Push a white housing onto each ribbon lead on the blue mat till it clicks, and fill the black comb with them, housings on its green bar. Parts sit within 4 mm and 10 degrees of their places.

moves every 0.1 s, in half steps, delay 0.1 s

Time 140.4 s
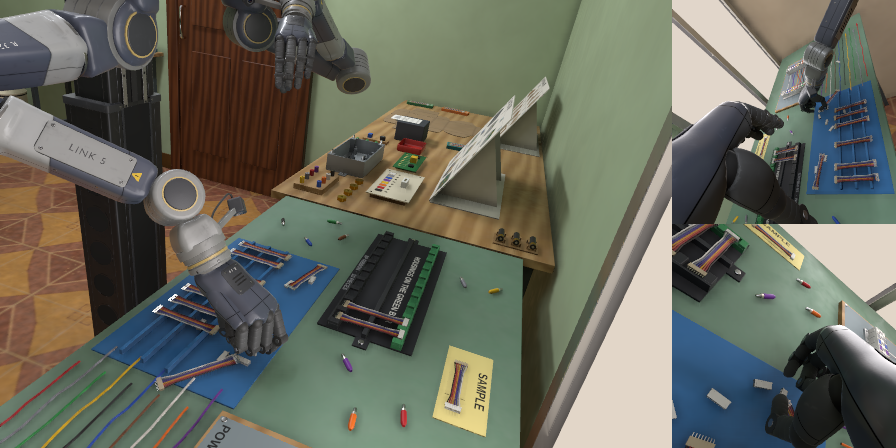C525 R483616384501600499591498458010t517529607i518565608m506543574r490540566l479539560e390534372 L480542485501597474494526596096t515512623i521394624m504394625r487393622l472396602e516544575

R511518526
R508520523
R502518510
R499514502
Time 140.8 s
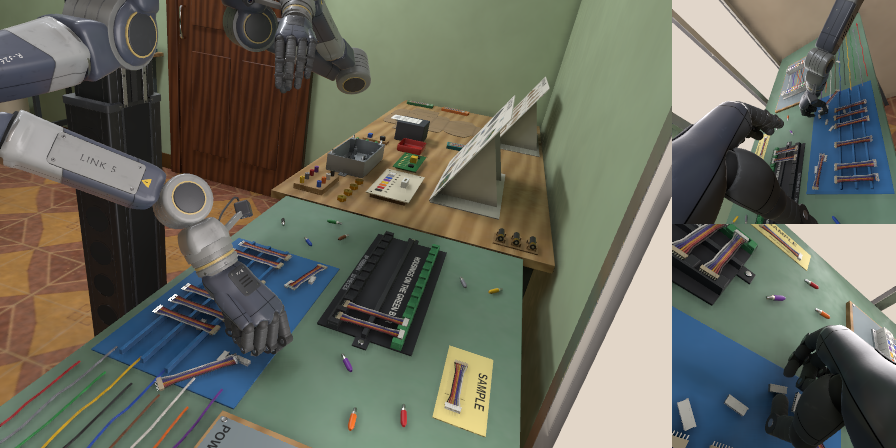C525 R485620387501600499590498457010t517529607i518565608m506543574r490540566l479539560e391541373 L480542485501597474494526596096t515512623i521394624m504394625r487393622l472396602e516544575

R498508499
hold
R499500502
hold
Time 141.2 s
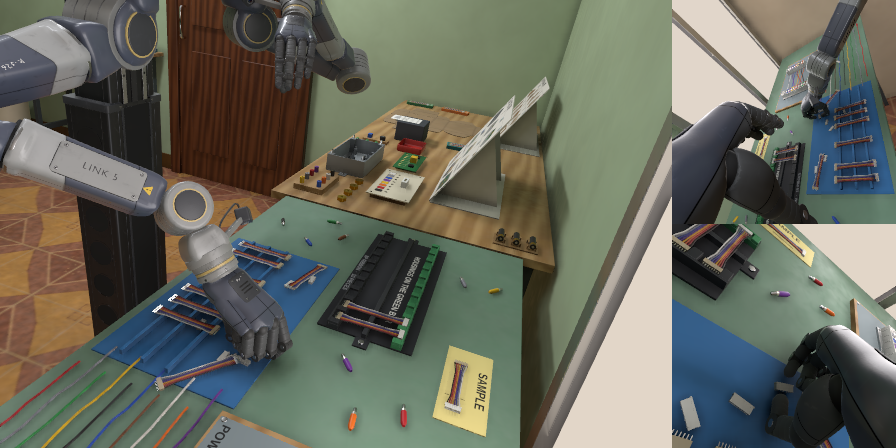C525 R485622387501600499590498457010t517529607i518565608m506543574r490540566l479539560e391542373 L480542485501597474494526596096t515512623i521394624m504394625r487393622l472396602e516544575

hold
Rt500501499
Rt500503500i500497500
Rt500505500i500495500
Ri500495500
Ri501495500
Rt500502500i501495500
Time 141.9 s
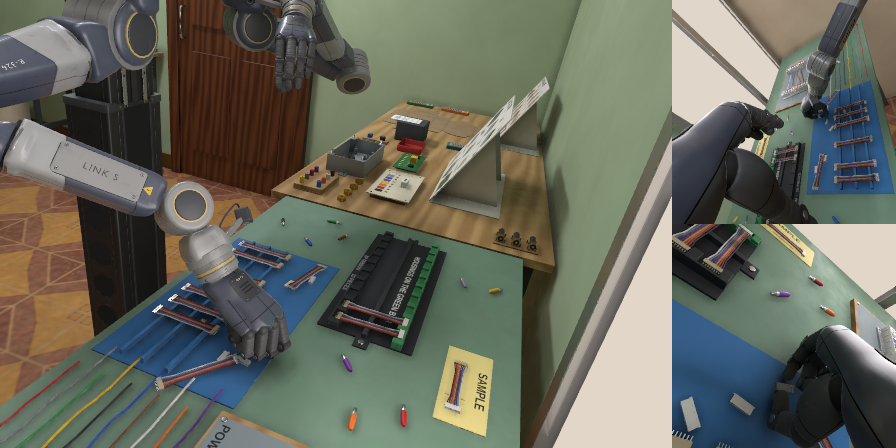C525 R485622387501600499590498457004t517533607i518560608m506543574r490540566l479539560e391542373 L480542485501597474494526596096t515512623i521394624m504394625r487393622l472396602e516544575

Ri501495500
Rt500502500i500495500
Rt500503500i500495500
Rt500499500i500499500
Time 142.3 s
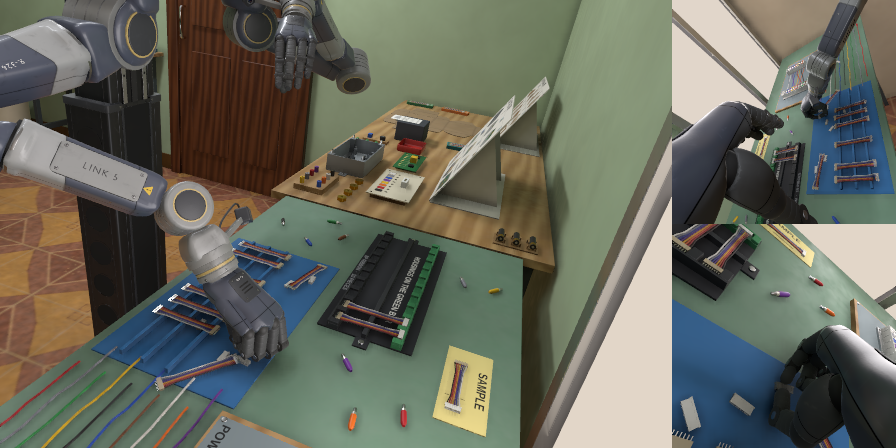C525 R485622387501600499590498457000t517535607i519555608m506543574r490540566l479539560e391542373 L480542485501597474494526596096t515512623i521394624m504394625r487393622l472396602e516544575

Rt500501498i500498498m500500499r500500499l500500499
R497502501m500500497r500500497l500500498
Rt501503499i501497499l501500497
Rm500500497r500500497
